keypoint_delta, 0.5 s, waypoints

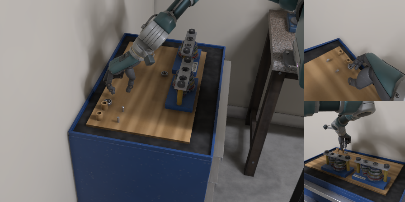R -80 756 1007, -1 100 0, -100 0 -8, 35, tips 15 22 125, 24 72 126, 6 72 125, -10 40 66, -22 39 60. Base. Camera 831, 2 62 78, 100 -3 0

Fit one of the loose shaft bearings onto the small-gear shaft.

R453520501502501479497501522t500499500i500500500m500500500r500500500l500500500
